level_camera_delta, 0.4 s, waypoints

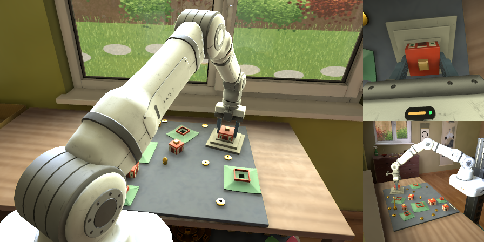R 199 538 817, 0 100 0, 93 0 -37, 57. Base. Camera 600, 1 51 86, 100 -2 0

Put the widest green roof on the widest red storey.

R501499500500500500511 B500500500
